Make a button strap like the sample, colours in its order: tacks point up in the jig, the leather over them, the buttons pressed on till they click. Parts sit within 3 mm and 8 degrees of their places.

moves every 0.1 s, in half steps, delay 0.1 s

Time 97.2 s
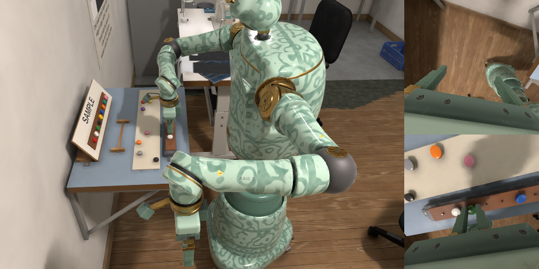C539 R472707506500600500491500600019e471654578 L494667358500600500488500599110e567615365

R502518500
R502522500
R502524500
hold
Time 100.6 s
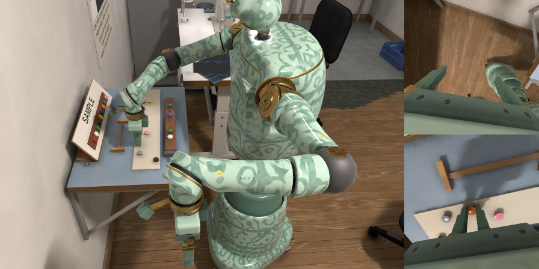C539 R442713493500600500491500600019e471657559 L494667358500600500488500599110e567615365

R500490500
R500474500
R506456513
R519448537
R532456563
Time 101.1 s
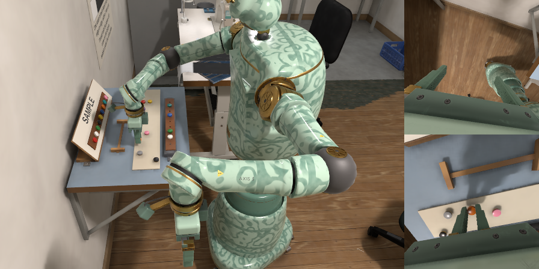C539 R443708494500600500491500600019e470654561 L494667358500600500488500599110e567615365

R542476582
R547492591e516500595
R549500591e524504594
R549502591e530502593
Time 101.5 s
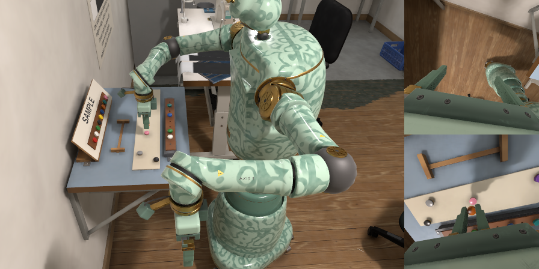C539 R450702509499600500491500600019e470651579 L494667358500600500488500599110e567615365

R548502593
R548502593
R549502591
R542502580
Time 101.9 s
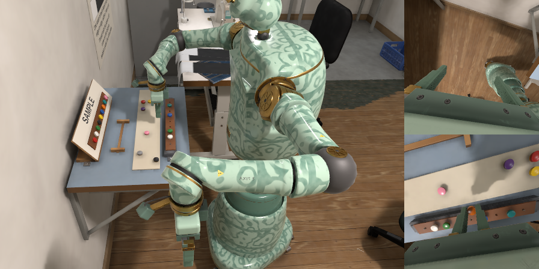C539 R460703528499600500491500600019e478651598 L494667358500600500488500599110e567615365

R530502560
R519502537
hold
hold
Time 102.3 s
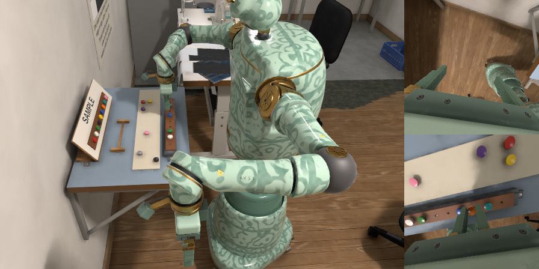C539 R467703541500600500491500600019e486650611 L494667358500600500488500599110e567615365

hold
hold
R508508501
R514516502
